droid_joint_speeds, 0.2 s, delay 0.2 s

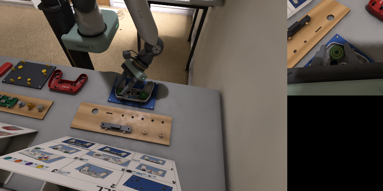R joints 41 38 10 116 -63 63 -28, 309 -361 56, -53 -53 -67, -71 70 0, 42. Torso joints 443. Base. Camera 489 -742 615, -11 54 -83, 98 20 0

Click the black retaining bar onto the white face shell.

[0.11, -0.06, -0.01, 0.15, -0.63, -0.27, -0.11, 0.55, 0.006, 0.000, 0.000, 0.00]
